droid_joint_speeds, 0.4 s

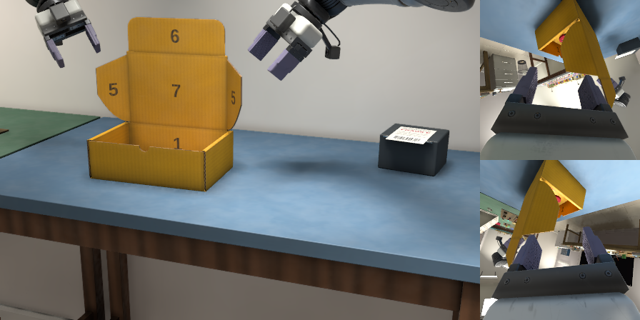R joints 50 52 -67 102 104 -71 74, 438 -189 236, -26 60 -76, -63 -70 -33, 72. L joints 72 59 -100 104 118 -56 66, 426 228 234, -23 -61 -76, 66 -67 33, 72. Torso joints 507. Base. Camera -712 -550 413, 90 33 -30, 34 -94 0

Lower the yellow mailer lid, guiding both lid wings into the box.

[-0.17, -0.05, 0.10, -0.24, 0.35, 0.16, 0.14, 0.23, -0.24, -0.04, 0.13, -0.25, 0.48, 0.07, -0.01, 0.24, 0.000, 0.000, 0.000, 0.000]
